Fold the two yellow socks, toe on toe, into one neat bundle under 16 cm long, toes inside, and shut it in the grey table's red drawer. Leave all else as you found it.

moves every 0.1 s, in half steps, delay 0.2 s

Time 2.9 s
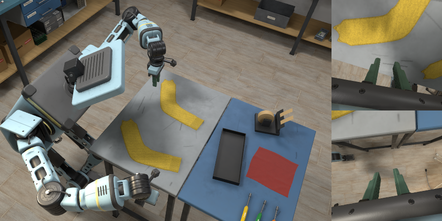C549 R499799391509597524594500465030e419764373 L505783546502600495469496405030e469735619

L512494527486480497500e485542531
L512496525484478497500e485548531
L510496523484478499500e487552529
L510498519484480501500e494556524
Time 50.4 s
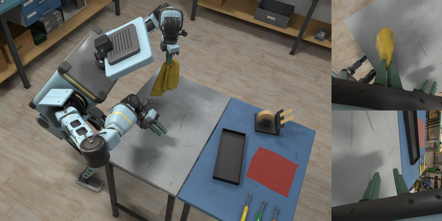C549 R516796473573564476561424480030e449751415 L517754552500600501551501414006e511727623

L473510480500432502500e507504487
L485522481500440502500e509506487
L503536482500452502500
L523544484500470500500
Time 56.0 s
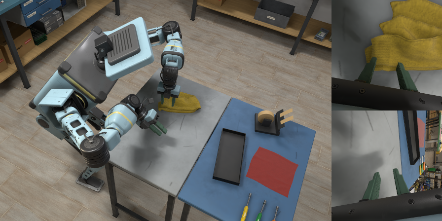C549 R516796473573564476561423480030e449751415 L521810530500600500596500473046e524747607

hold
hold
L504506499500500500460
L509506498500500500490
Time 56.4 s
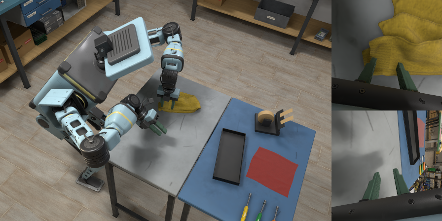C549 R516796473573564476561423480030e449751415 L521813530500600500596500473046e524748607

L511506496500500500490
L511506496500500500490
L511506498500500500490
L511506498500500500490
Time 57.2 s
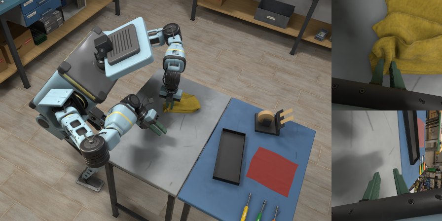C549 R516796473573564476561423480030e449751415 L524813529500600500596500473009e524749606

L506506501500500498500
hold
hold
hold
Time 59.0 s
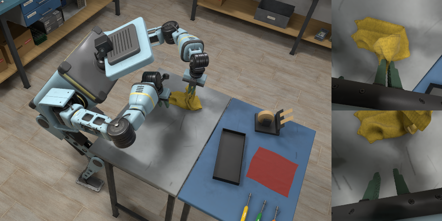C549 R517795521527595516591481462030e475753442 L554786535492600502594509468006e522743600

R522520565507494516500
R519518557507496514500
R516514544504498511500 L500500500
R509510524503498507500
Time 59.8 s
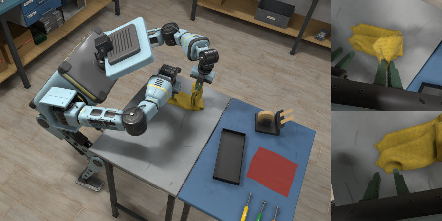C549 R523801540508597525594501467030e483758459 L559783536491599503594510467006e522742598

hold
R502500500
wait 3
R506518499
R511536498
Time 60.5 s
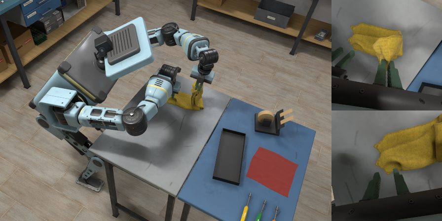C549 R523801541508597525594500467030e483758459 L559783536491599503594510467006e522742598

R511548498
R510546500498500500500
R506538499
R502528500
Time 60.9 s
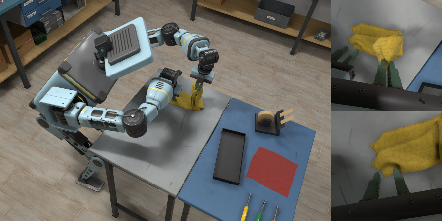C549 R525809540508597524594500467030e484763459 L559783536490599503594510467006e522742598

R500516500
hold
hold
R505506497500500500490
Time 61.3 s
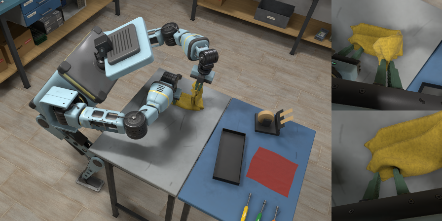C549 R526812540509597524594500467030e484765459 L559783536491599503594510467006e522742598

R509506496500500500490
R511506496500500500490
R509506496500500502490
R507506495500500502493
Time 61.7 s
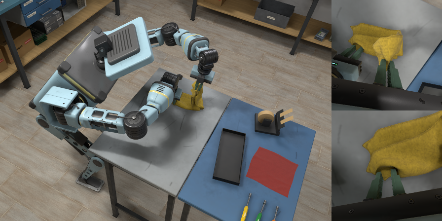C549 R527812540509597524594499467015e484765459 L559783536491599503594510467006e522742598

R507506497500500500495
hold
R502506498
hold
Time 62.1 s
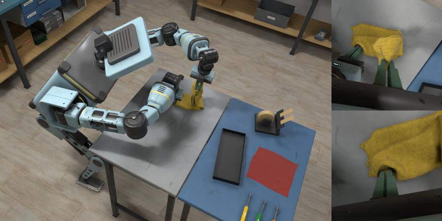C549 R528812539509596525594500467003e484765459 L559783536491599503594510467006e522742598

hold
R502488502500504502500
R502470509500508502500
R502456519500514500500
R503458527500520498500
R499476535500526500500
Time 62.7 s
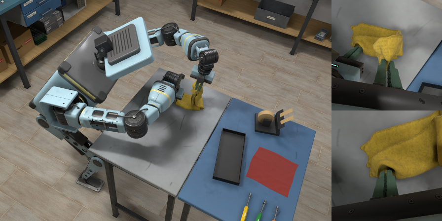C549 R529807541510597524592500461003e485762462 L559783536490599503594510467006e522742598

R497496538500528500500e504480533
R495518527500522500500
R491530513500512500500
R491534502
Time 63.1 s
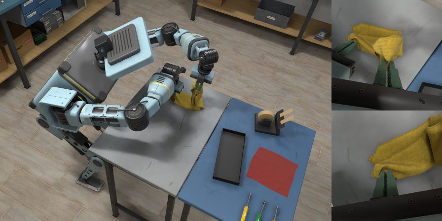C549 R528805548514597522584500445003e485758468 L559783536490599503594510467006e522743598

R494530499
R498516500
R498506500
hold
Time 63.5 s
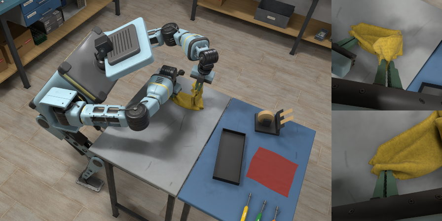C549 R527811549514597521583500444003e486761467 L559783536491599503594510467006e522742598

R500502500500502500500
hold
R500500500
hold
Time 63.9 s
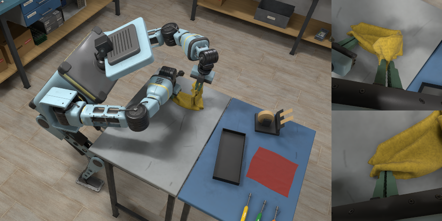C549 R527811549515597521582500443003e486761467 L559783536491599503594510467006e522743598

R500496500
R506482499502498498500
R512464500505496497500
R516450501507494495500
R520446502507494493500
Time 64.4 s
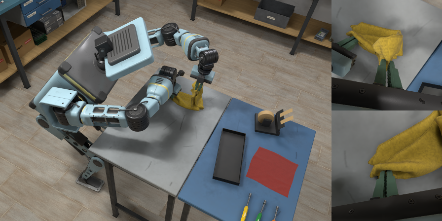C549 R528808549515596523583500444003e485760467 L559783536490599503594510467006e522743598

R525448507507494495500
R528452512507494495500
R528462522507496495500
R527476528507498495500
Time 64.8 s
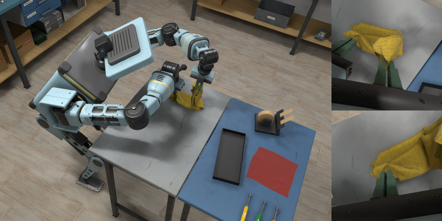C549 R533796550518594529585500448003e485756468 L559783536491599503594510467006e522743598

R516502532504504499500
R503526527500510500500
R489540512496512501500
R478544496493510503500
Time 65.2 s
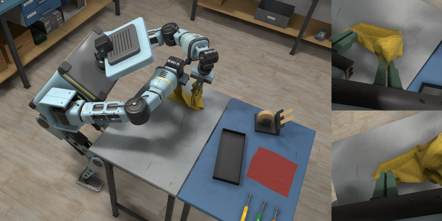C549 R537795555519593531585500447003e486757474 L559783536491599503594510467006e522743598

R474544485493506505500
R473542480493504505500
R474536478493504507500
R476530475493502507500
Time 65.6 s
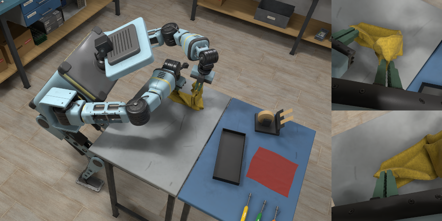C549 R532805554519595525581499442003e486759471 L559783536491599503594510467006e522743598

R480524476495500505500
R485520481
R492512488498500502500
hold
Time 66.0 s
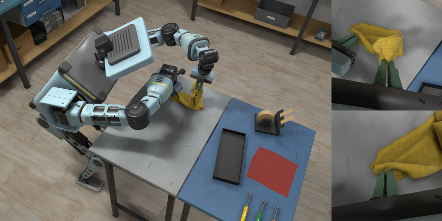C549 R528810549516596522581500441003e486761467 L559783536491599503594510467006e522743598

hold
hold
hold
hold
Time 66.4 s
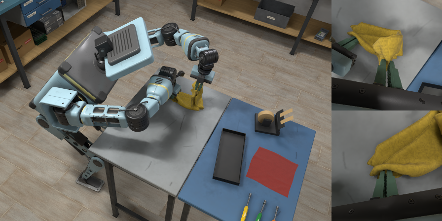C549 R527811548515597521581500441003e486761467 L559783536491599503594510467006e522743598

R500502502
R500504500 L500496500
L498478502498500498500
L497458505497500493500
L496442507496500491500
L496434507496500491500
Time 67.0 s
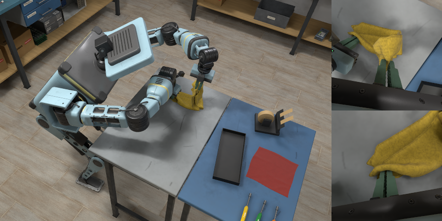C549 R527812548515597521581500441003e486761467 L558777537494600502594506467006e521740599

L496430507498500489500
L496432507498500489500
L496432507496500489500
L499434506496500489500
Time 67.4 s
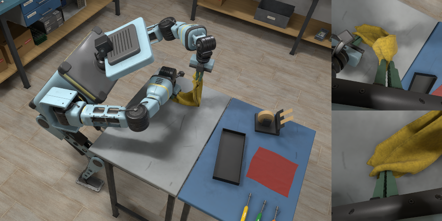C549 R527812548515597521581500441003e486761467 L558764538500600500594500467006e518734600

L497440505498500491500
L497450505497500493500e484472499
L499470504
L500492500500500498500
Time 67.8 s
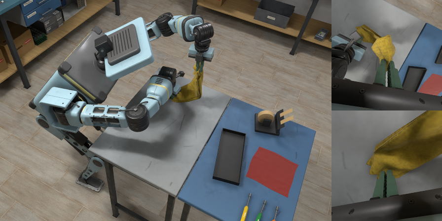C549 R527812548515597521581500441003e486761467 L557750540507600497594492467006e515728600

L500502498
hold
hold
hold
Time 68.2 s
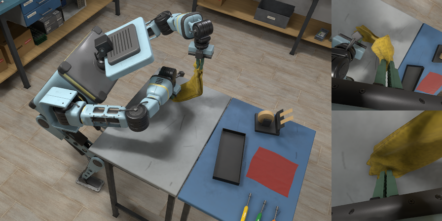C549 R527812548515597521581500441003e486761467 L557750539508600497594492467006e514727600

hold
hold
hold
hold
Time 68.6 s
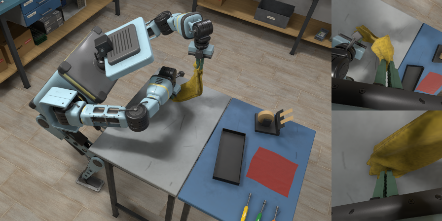C549 R527812548515597521581500441003e486761467 L557750539508600497594492467006e514727600

hold
hold
hold
hold
hold
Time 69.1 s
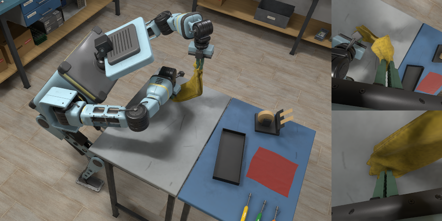C549 R527812548515597521581500441003e486761467 L557750539508600497594492467006e514727600

hold
L502502500
L509518496
L520536494
L526548491
L526552491
L524552491
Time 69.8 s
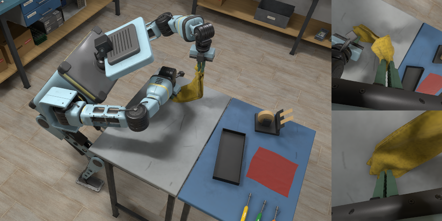C549 R527812548515597521581500441003e486761467 L561758538508600497594492467006e516730599

L524554491
L520556492500502502500
L515558495501502504500
L506558499502500509500
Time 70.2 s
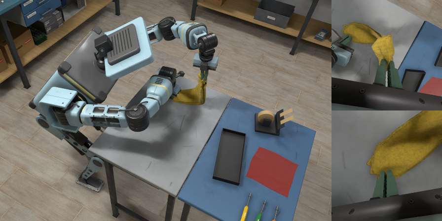C549 R527812548515597521581500441003e486761467 L565768536507600497594492466006e519736598

L496556501504500513500
L482546507505500515500
L474534509507500516500
L478518508
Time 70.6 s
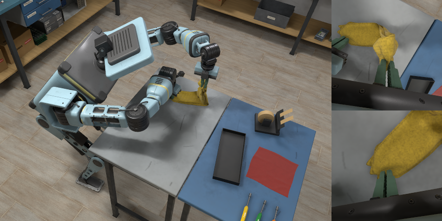C549 R527812548515597521581500441003e486761467 L565780537498600500594502466006e522742598

L491506504501500504500
hold
L500500498
hold
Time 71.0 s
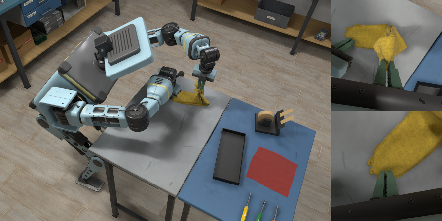C549 R527812548515597521581500441003e486761467 L562782538494600502594506467006e523743599

hold
hold
R491500506500500500527
R482500511
R477498512
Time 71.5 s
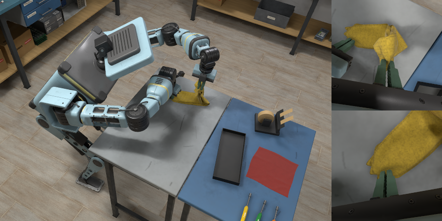C549 R526812549515597521581500441004e486761467 L562782537494600502594506467006e523743599

R480492508
R484472507
R488454500498500498500
R487444471491498492500
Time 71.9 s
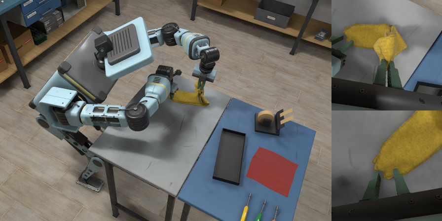C549 R522810551515597521581500441030e485759467 L562782537494600502594506467006e523743599

R486444434482498486500e479442463
R488462404477496481500 Le496490499
R492486386472496478500
R493498380470494476500
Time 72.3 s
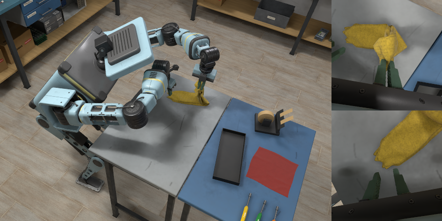C549 R520799542523597512581488442030e481749460 L562782538494600502594506467006e522742599

R493498380471494474500
R493496382471492474500
R493496382471492474500
R493496382473492472500e442482423
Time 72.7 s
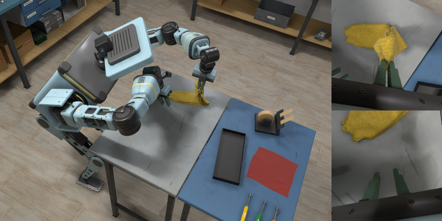C549 R518798513543590492578458453030e473744443 L562782537494600502594506467006e522742599

R493494382473490470500
R492494386475490471500
R493494393477490471500
R495496413482492478500
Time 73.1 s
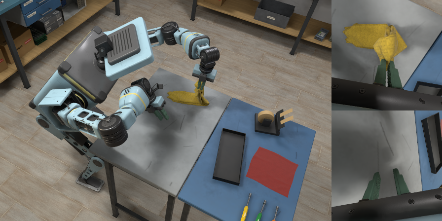C549 R517797491560577481570437467030e459742426 L562782538494600502594506467006e522742599

R496496440487494485500e453508460
R498498471492496490500
hold
R500500500
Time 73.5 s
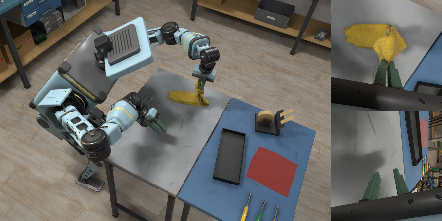C549 R515796474573564476561423480030e448745416 L562782537494600502594506467006e522742599

hold
L496502501502500502500
L477508512503496507500
L457514522504490511500
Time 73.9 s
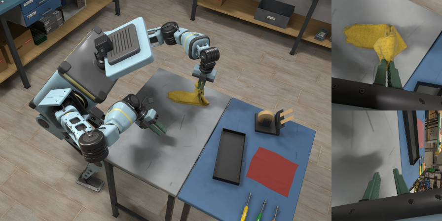C549 R515796474573564476561423480030e448745416 L562782538493600502594507467006e522742599

L439520531505488515500
L428526533506486520500
L427532530504486519500
L428534526503488517500
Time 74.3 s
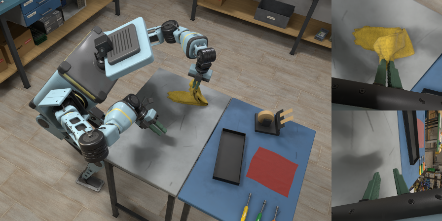C549 R515796474573564476561423480030e449745416 L552786543485599504595515474006e522744608

L428538523503488515500
L431538519504488513500
L438540516502490511500
L449542512501494506500e496512530
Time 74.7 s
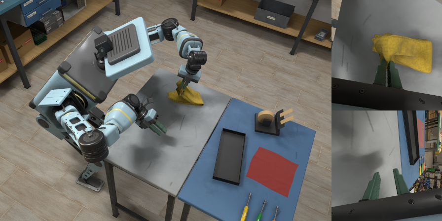C549 R515796474573564476561423480030e448745416 L534795549473596505595528485006e522748618

L464542509500496500500
L478540506500498492500
L494536501497500483500
L506530499497500475500
